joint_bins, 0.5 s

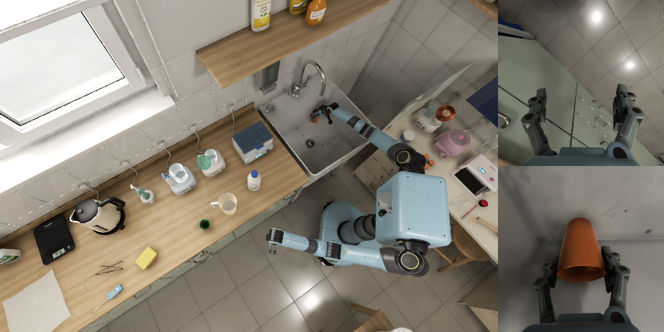R joints 30 48 30 46 -43 -1, 449 -780 73, 35 -31 -88, 67 74 1, 67. L joints 53 0 64 0 -115 0, 611 241 250, -6 0 -100, 0 100 0, 104. Torso joints 345. Camera 721 399 1747, 8 -36 -93, -98 -21 0

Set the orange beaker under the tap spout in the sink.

115 132 144 135 125 129 141 128 128 128 128 128 128 255 128
